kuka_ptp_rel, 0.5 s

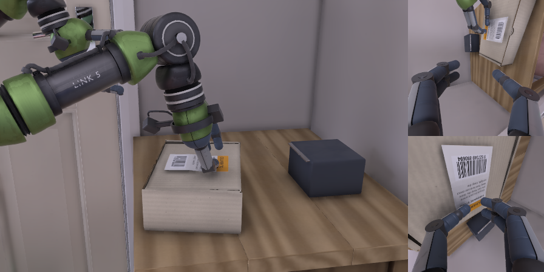R joints -16 10 99 -9 -97 -55, 586 -33 101, 42 53 -74, 12 77 62, 18, tips 0 -18 145, 12 17 146, -12 17 147. L joints -17 -17 144 0 -107 -1, 447 108 229, 83 -26 -50, -47 15 -87, 59, tips 0 39 145, 12 -37 147, -12 -38 147. Torso joints 593. Base. Camera 404 -716 377, 22 92 -33, 97 -24 0

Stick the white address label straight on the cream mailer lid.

R: PTP_REL {A1 -3.51, A2 2.85, A3 -4.28, A4 -0.67, A5 0.87, A6 3.55}
R: GRIP(29.6)
R: SET_thumb({thumb_x 0.0, thumb_y 3.2, thumb_z -0.6})
L: GRIP(59.8)
